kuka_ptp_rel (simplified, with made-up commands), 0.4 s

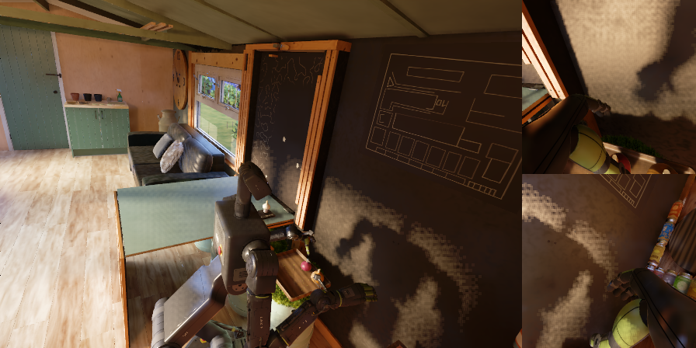R joints -8 20 6 132 2 -39 31, 488 -282 930, 77 7 -63, 63 -19 75, 70, tips 15 4 124, 21 89 125, 4 90 125, -12 90 122, -28 92 108. L joints 15 18 -20 106 -14 -73 78, 559 226 793, 46 -19 -87, -66 -72 -20, 95, tips 15 8 124, 24 -102 126, 6 -102 126, -10 -40 66, -21 -39 60. Torso joints 367. Base. Camera -279 -902 1761, 35 86 -37, 94 -33 11

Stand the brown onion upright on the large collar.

R: GRIP(69.8)
L: PTP_REL {A1 -0.64, A2 -5.83, A3 -4.68, A4 -13.02, A5 -7.49, A6 11.83, A7 4.85}
L: GRIP(95.2)
